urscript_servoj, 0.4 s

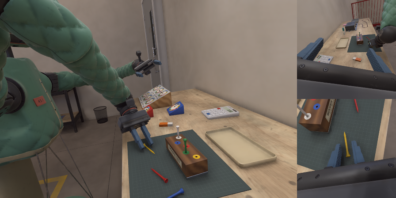R joints -52 135 36 133 -114 93 148, 615 -362 870, 29 -66 -70, -91 -41 1, 26. L joints 81 51 -76 118 131 -18 114, 720 -3 1097, 20 -98 -7, -90 -16 -40, 110. Torso joints 536. Camera 585 -873 1163, 11 96 -25, 98 -15 -13
servoj([-0.9153, 2.3485, 0.6354, 2.3290, -1.9892, 1.6314, 2.5893]) # right
rq_move(195) # right
servoj([1.4218, 0.8849, -1.3242, 2.0597, 2.2809, -0.3055, 1.9952]) # left
rq_move(0) # left
set_torso([0.536])

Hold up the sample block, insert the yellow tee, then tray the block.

servoj([-0.9172, 2.3493, 0.6352, 2.3286, -1.9901, 1.6300, 2.5897]) # right
rq_move(255) # right
